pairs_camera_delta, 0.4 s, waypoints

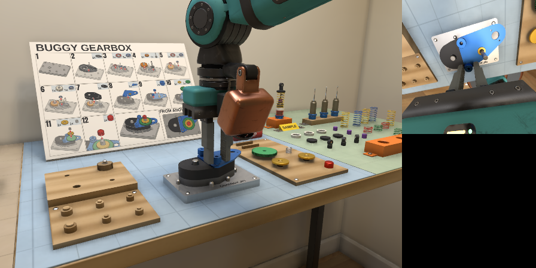R 28 37 551, 0 97 26, 89 -12 43, 23. Camera 1044, 0 -97 -26

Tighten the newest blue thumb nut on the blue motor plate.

position x=+0 y=+0 z=+0 rotation rx=+0.2 ry=+41.8 rz=+10.8 grip=-23
